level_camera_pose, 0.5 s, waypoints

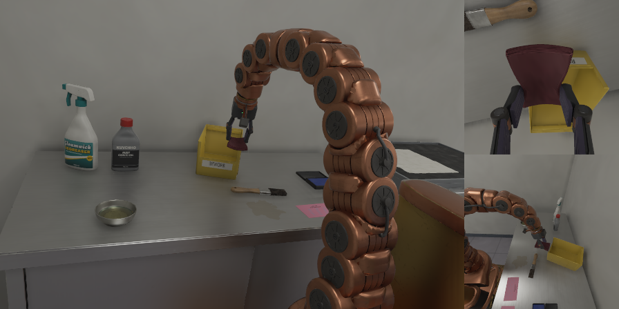R 62 319 1085, -5 93 36, -100 -3 -4, 45. Camera 493, 5 33 94, 99 -14 0
R515580521495593536400497496045

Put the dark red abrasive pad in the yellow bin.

R507579551493591542400493499045
